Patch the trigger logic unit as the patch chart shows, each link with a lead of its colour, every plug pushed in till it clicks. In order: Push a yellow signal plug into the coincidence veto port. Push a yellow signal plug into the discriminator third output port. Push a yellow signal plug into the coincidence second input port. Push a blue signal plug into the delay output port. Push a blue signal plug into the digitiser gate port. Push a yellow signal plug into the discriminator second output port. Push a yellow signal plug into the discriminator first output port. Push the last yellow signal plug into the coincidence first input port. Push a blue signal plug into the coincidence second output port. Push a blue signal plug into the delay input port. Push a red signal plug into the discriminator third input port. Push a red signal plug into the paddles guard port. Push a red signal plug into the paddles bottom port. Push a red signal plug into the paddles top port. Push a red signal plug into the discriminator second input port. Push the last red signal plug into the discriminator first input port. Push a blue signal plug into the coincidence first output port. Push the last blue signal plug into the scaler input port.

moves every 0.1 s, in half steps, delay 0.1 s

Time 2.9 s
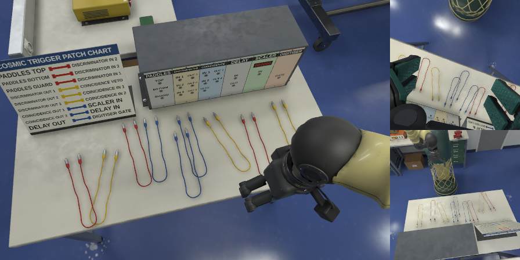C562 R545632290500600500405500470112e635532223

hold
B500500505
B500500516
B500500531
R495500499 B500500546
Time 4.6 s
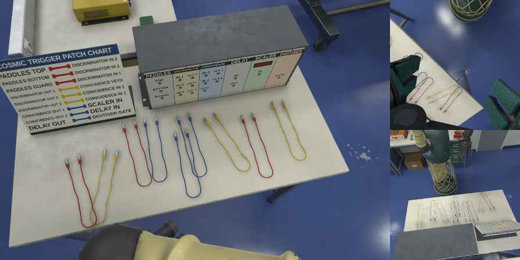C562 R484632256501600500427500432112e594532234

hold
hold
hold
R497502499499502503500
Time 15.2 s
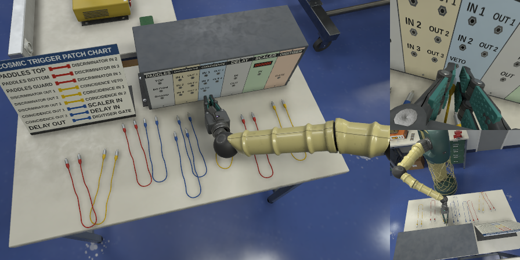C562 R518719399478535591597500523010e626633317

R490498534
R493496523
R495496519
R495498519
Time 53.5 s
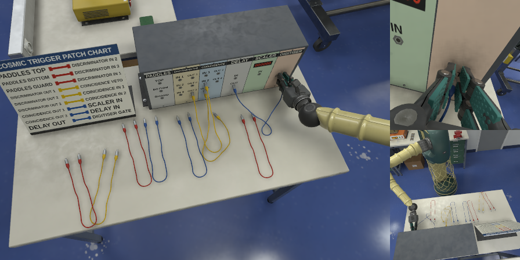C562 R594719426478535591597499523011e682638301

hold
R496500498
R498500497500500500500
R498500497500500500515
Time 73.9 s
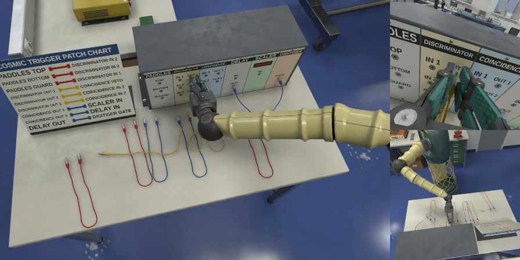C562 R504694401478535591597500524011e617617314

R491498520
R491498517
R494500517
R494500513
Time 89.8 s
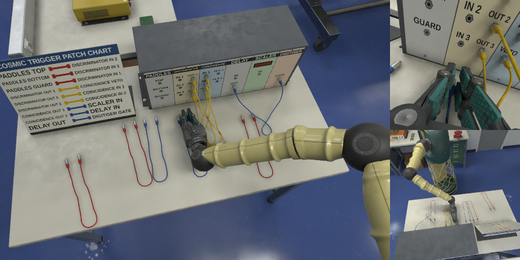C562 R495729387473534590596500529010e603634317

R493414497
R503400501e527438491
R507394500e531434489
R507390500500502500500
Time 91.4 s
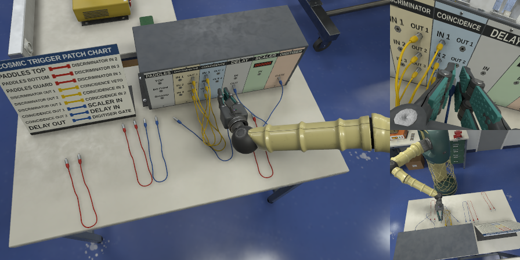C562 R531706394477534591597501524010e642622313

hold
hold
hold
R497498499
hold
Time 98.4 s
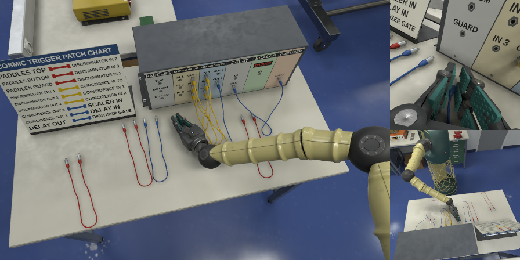C562 R488736384445534577581500558010e611642318

R504466495500502500500
R517442485500506500500
R531424474500508500500
R546414463500510500500e553436492
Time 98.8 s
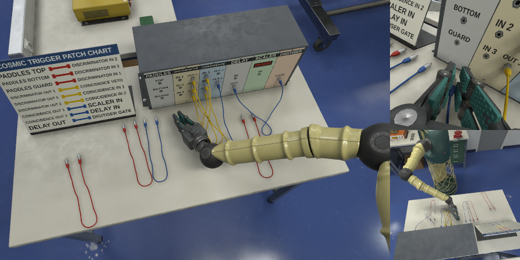C562 R491725381448534578583500555010e617634318

R553412459500512500500e558434489
R555414460500514500500e557440487
R559416462499514498500
R569428464499514498500
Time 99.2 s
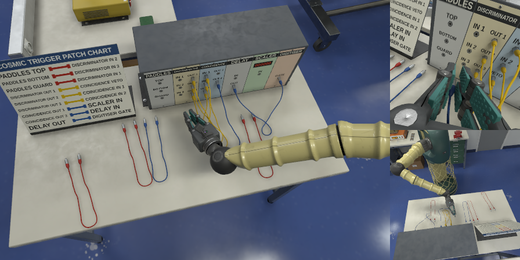C562 R504707372455534583588500547010e630622315

R580446466500516500500
R592474482502516499500
R600500501502514499500
R599514525500514500500
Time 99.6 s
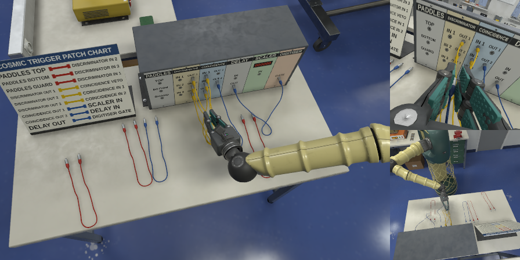C562 R523700368464534587593500538010e648620312

R592518550500516500500
R579518570500514500500
R565516582500514500500
R560514590500512500500
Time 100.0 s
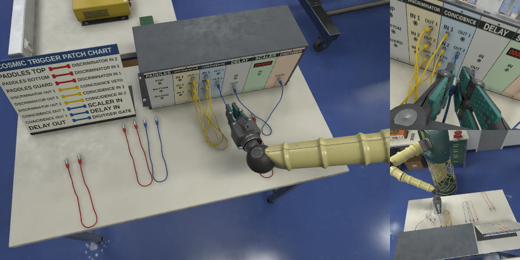C562 R541704382474535590596500528010e659625310

R552512588502510499500
R537510566
R523506542500502500500
R511502519
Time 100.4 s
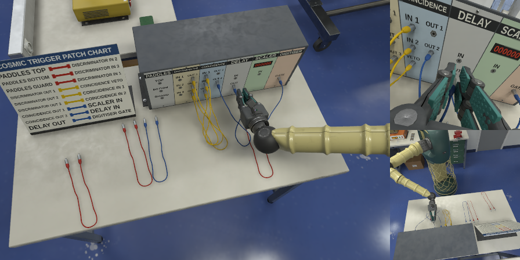C562 R550707398478534591597500523010e661627309

R499498503
R496498498
hold
R497500502
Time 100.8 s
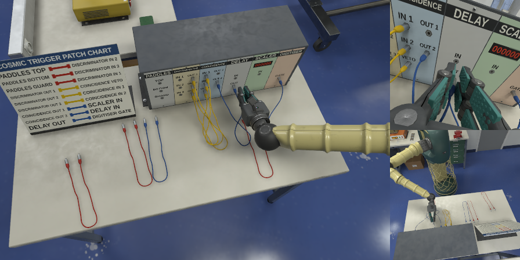C562 R550707398478534591597500523010e661627310

R492498521
R486498543
R486498550
R488498547
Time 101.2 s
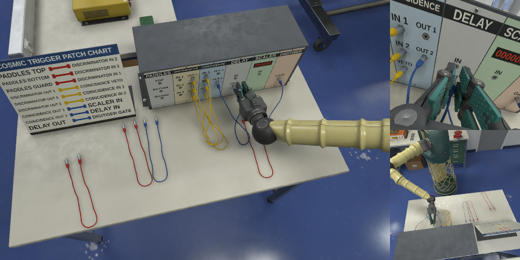C562 R547707406478534591597500523010e655627311

R491498536
R492496526
R493496520
R494498517
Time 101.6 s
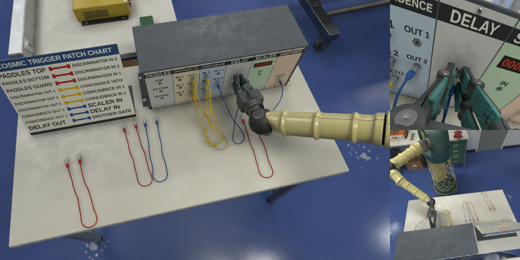C562 R546707413478535591597500523010e651626312

R494498517
R493498516
R494498510
hold
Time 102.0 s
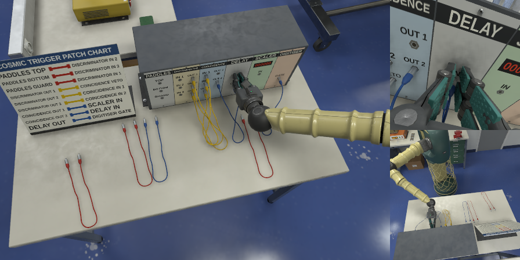C562 R546706414478536591597500523010e650626312

R497498502
R498500497
R499500494
hold
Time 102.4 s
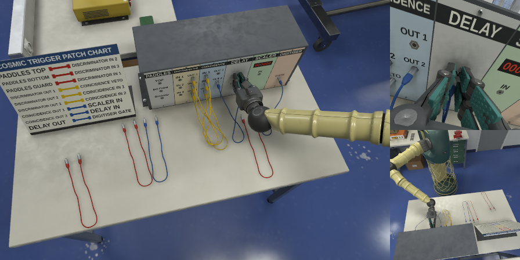C562 R546706414478534592597500523010e651627312

hold
R497498495500498500515
hold
hold
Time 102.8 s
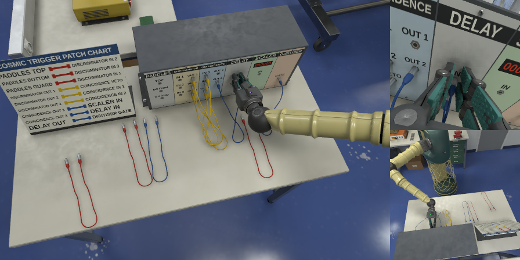C562 R545706414478534591597500524026e651627312

R503500498
R504494495
R504482491
R506470475
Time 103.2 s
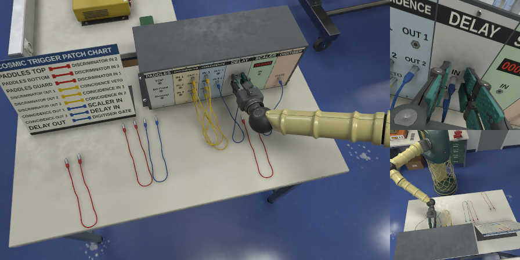C562 R546705413478534591597500524026e653626312

R512464458
R521470438500496500474e555488479
R534486424500494500500
R541510420500492500500
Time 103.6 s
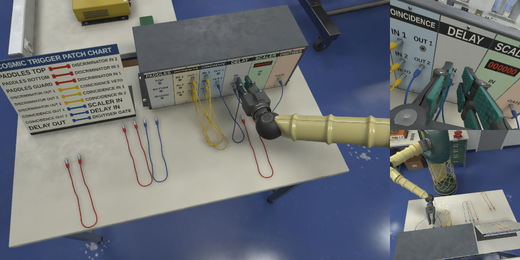C562 R551699400475534591596500526000e665625307

R539534425500492500500
R531560442500492500500
R521582462500492500500
R513596476500492500500
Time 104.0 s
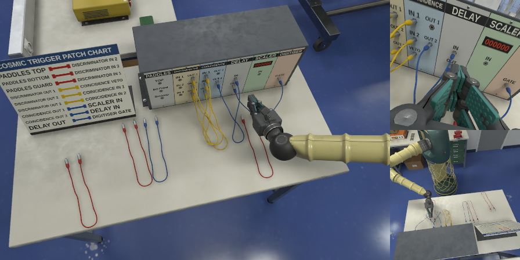C562 R558711388470534589595500532000e675632304

R512598486500492500500
R519584496500494500500
R533560504
R537534508
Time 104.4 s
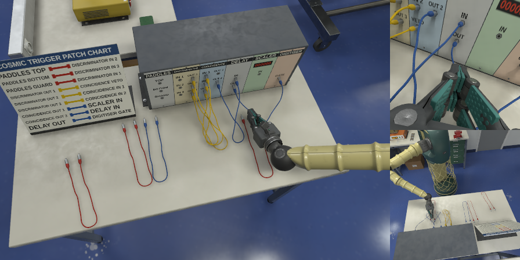C562 R563729387466534588593500536000e675639305

R534512510
R521502508500500500536
R508500502
hold
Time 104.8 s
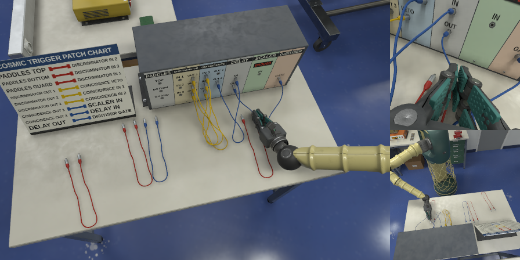C562 R568731389466534588593500536027e678641304

hold
R500498500
hold
R499498498
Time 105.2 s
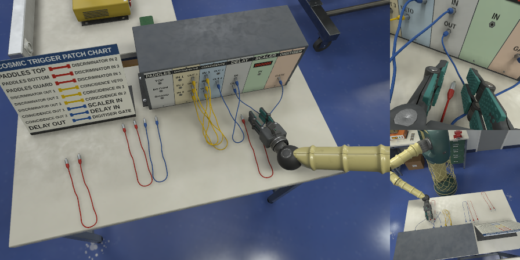C562 R568731389466534588593500536036e678641304

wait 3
R499504503499498498491
R500508507499496498500
R500514507500496500500
R500520504500496500500
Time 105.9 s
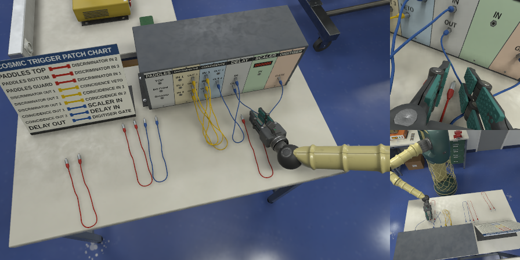C562 R568733390465535587593500537027e678641304

R499518503
R498512501
hold
hold
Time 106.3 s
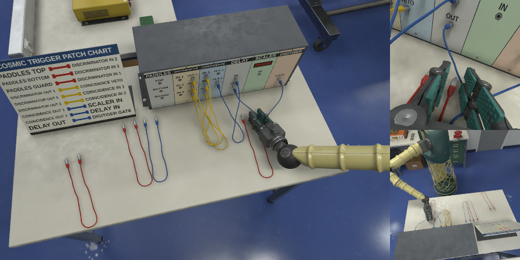C562 R568736390464534587592500539027e677642305

R499502498500500500490
R499502498500500500490
R499502498500500500476
hold
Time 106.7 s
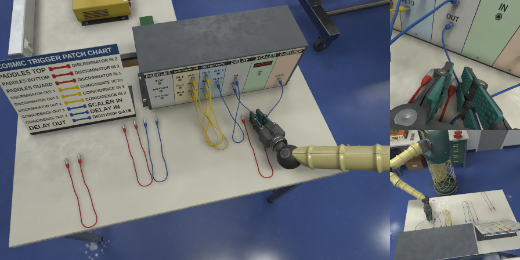C562 R568736390464534587592500539014e677642305

hold
hold
R499496494
R495486487
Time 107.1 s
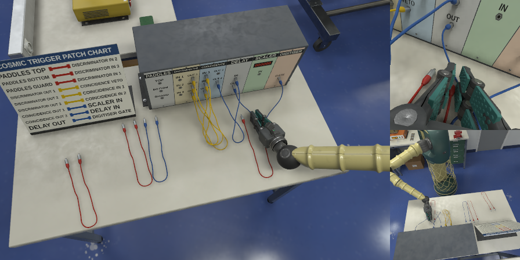C562 R568736390464534587592500539010e677642305

R484476477
R471472464
R469460463
R477440477
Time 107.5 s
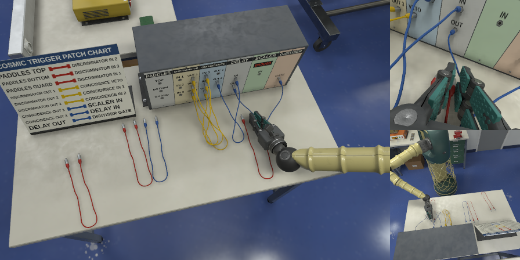C562 R564731384464534587592500539010e677640304

R481426488
R474416495500502500500
R454414502500504500500
R435418504500504500500
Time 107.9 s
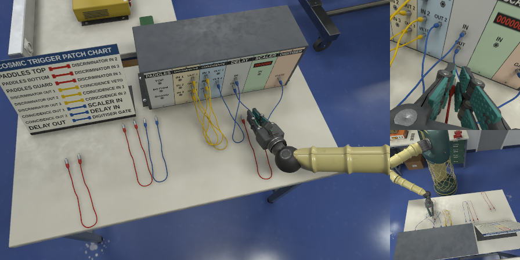C562 R558715382464534587593500538010e678634303

R422424502502506499500
R417428501502506499500
R413434503500506500500e413440522
R411436504500506500500
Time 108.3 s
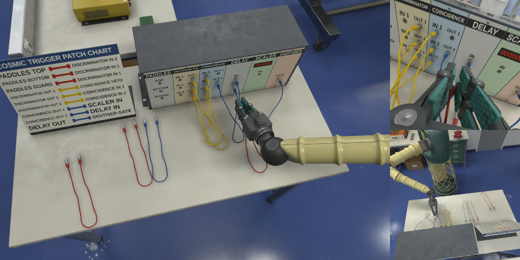C562 R542699383468534588594500534010e662622308

R406444502
R401452501500504500500
R396466501500504500500
R394484502500506500500
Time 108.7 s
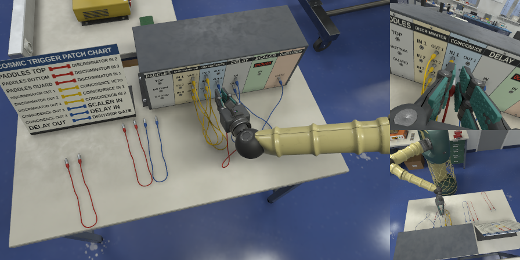C562 R521688384471534589595500531010e640613311

R400506504500506500500
R410530502500504500500
R433556500500504500500
R461584500500504500500
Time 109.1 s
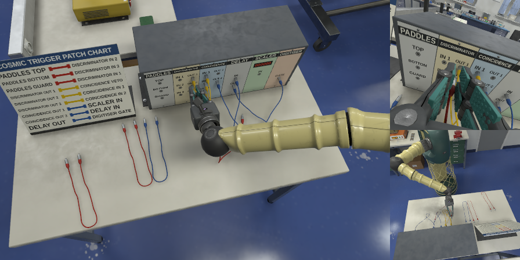C562 R500691385475535590596500527010e617615314

R479600501501504502500
R491604501501504502500
R493588500
R495564499
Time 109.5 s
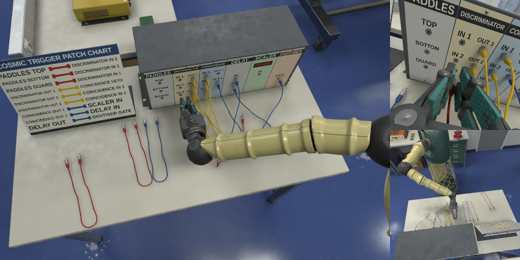C562 R496713385478534591597500524010e606627316

R498534497
R501512497
hold
hold
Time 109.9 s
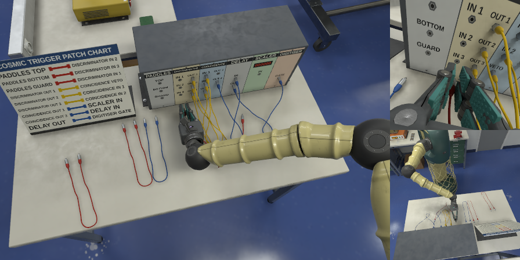C562 R495719385477534591597500524010e605629316

R495498524
R491498547
R488500554
R488500547
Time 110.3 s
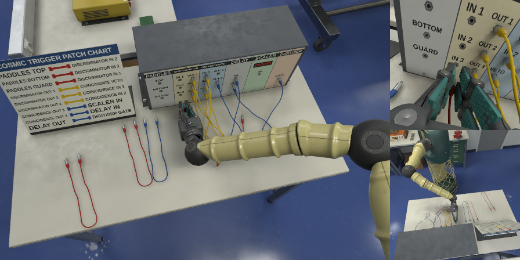C562 R494719392478534591597500524010e602631316

R490498534
R494498525
R495498519
R495498519
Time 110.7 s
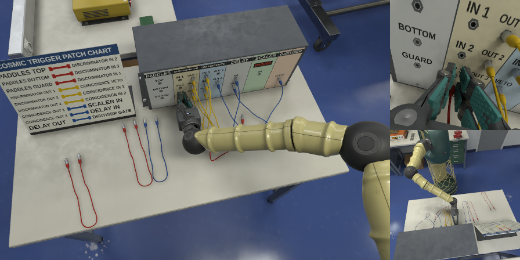C562 R492719399477534591597500524010e600632316

R494498517
R496500516
hold
hold
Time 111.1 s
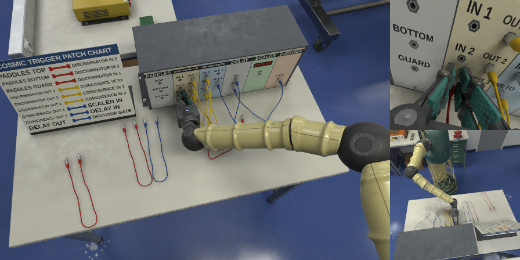C562 R492719401478535591597500524010e599633316

R499500503
R501500497
R500500496
R500498496
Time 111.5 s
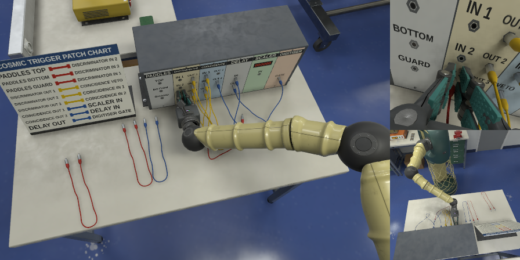C562 R492719401478534591597500524010e600633316

hold
hold
R500498496500500500515
hold
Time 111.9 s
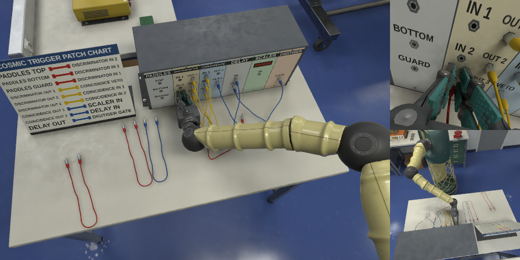C562 R492719401478534591597500524010e600633316

hold
hold
R501492495
R503480489e503480498
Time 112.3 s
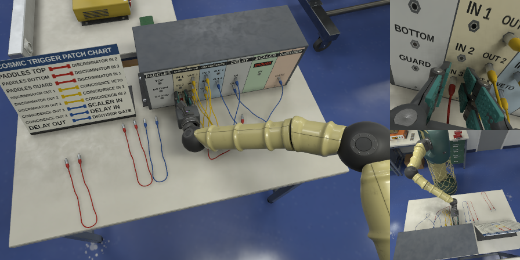C562 R492719401478534591597500524026e600632316

R500468472
R492464451
R473476435499496498514
R447494431499494498500
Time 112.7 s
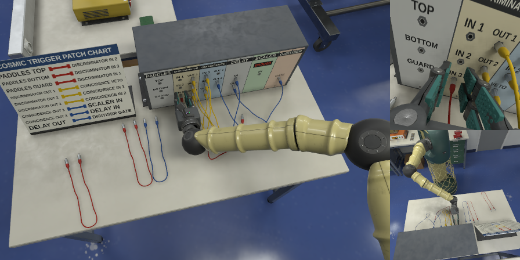C562 R491713393477534591597500524026e601626315

R423516441500494500500
R408530459502494499500
R401536471500494500500
R400536473500494500500
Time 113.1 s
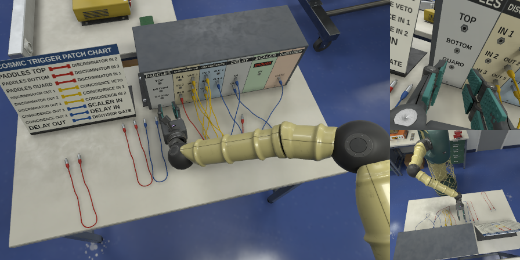C562 R474717382473534590596499529040e585631313

R403538470500494500500
R400540464500494500500
R412536466
R434528472501496502500
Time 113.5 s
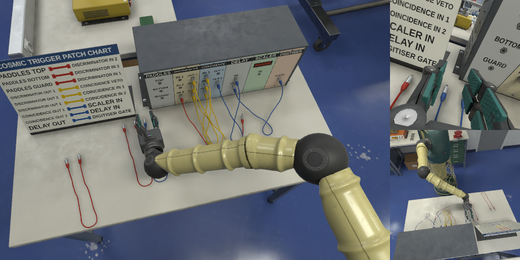C562 R452725375470535589595500533040e567640308

R463516480
R485506490500498500500
hold
hold
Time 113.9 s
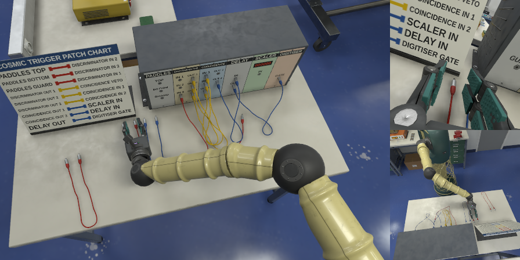C562 R445729372468534588594500534040e563642306

hold
hold
R503498501
hold
R504500502
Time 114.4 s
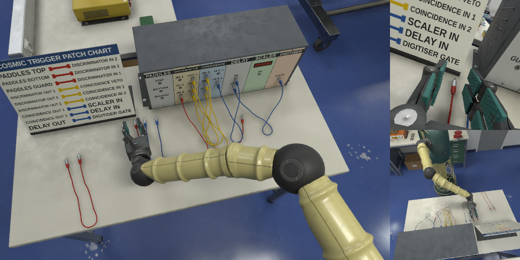C562 R446729372468534588594500534040e563642306

hold
hold
hold
R497506511500498500488
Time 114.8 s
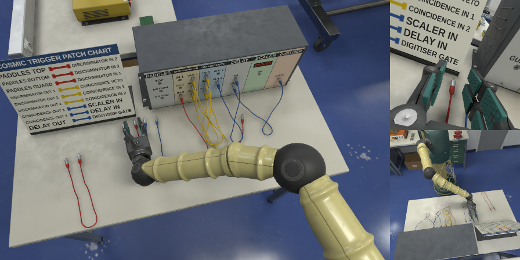C562 R446729373468534588594500534040e563642306

R496514521500496500500
R498526524500496500500
R500530523500496500500
R499528514
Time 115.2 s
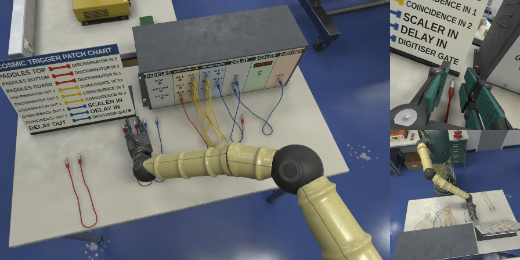C562 R445732377466534588593500536028e563645306

R500518504
R499508498
R501502497
hold
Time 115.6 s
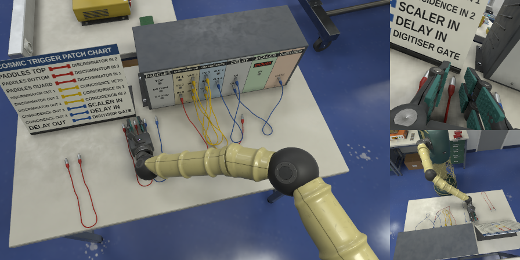C562 R445736378466534587593500537028e562648306

hold
R499502498500500500490
R499502498500500500490
R499502498500500500478
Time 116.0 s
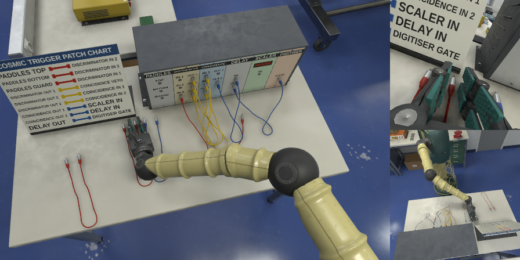C562 R446736378465534587593500537018e562649306

hold
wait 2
R499500498
R501488497
R507470496
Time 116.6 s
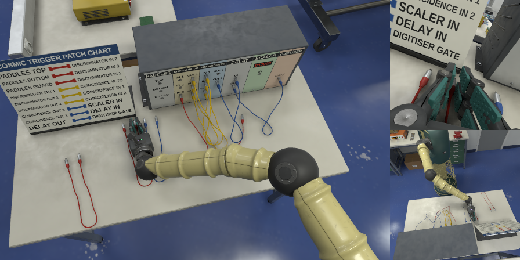C562 R445736378466534587593500537010e563648306

R525448495500504500500e523450507
R548434495500508500500e540440513
R570436500500512500500
R584446513500514500500
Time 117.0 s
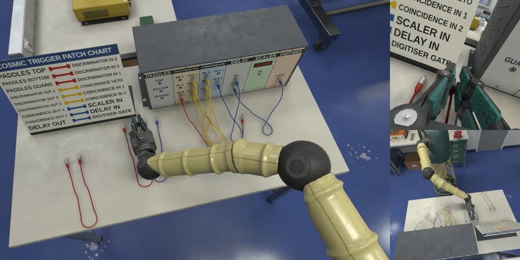C562 R453725377469534589594500533010e571637309

R592466517499512498500
R594486516499512498500
R577498512500510500500
R551502507
